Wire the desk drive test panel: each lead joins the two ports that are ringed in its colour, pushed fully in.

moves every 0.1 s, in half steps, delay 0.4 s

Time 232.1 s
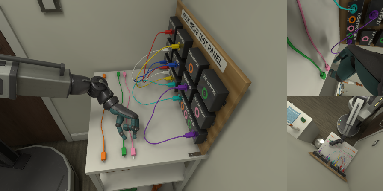C546 R495651335509566425599501513010t515527621i515567623m506537587r491532578l482532570e442604358

hold
hold
R500498500
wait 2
R501500499
hold
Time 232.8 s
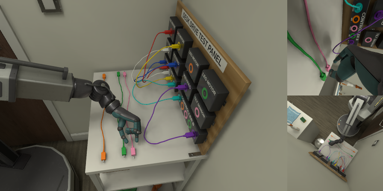C546 R496653333510564424599503515010t515527621i515567623m506537587r491532578l482532570e443605356

R501502496
R504504484
R506510472
R506518469501498501500
R506524472
R504522482
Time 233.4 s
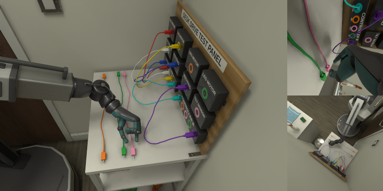C546 R496653333510564424599503515010t515527621i515567623m506537587r491532578l482532570e443605357

R503518492
R501510496t501500501
hold
hold
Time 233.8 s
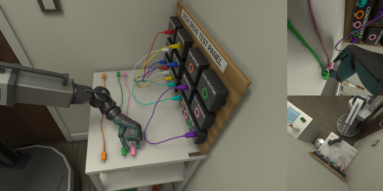C546 R497656328510564424599503516010t515527621i515567623m506537587r491532578l482532570e444608352

Rt500503500i500496499
Rt500506500i501494499
Ri501496500
Rt500505500i501495500
